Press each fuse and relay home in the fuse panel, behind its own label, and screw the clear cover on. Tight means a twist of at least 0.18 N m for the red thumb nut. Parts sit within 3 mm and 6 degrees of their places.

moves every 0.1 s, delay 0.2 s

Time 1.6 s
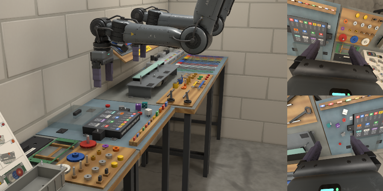C517 R493588687500600500467500406094e580543662 L459592580500600500467500406094e542544547

hold
B500500497
B502499491
B503497482
B505496472
B506495462
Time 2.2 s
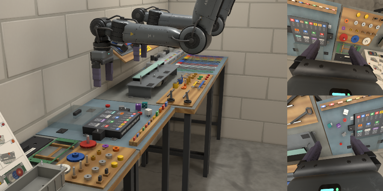C517 R494588689500600500465500406094e580543663 L458592583500600500465500406094e542544547

B507494454
B508493448
B510492441
B511491435
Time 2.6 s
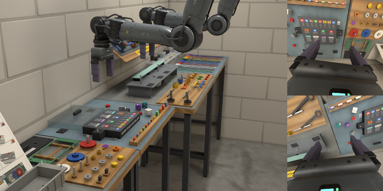C517 R505588704500600500454500411094e586543667 L456592603500600500454500411094e535544556

B511490430
B511489426
B512489423
B512489422
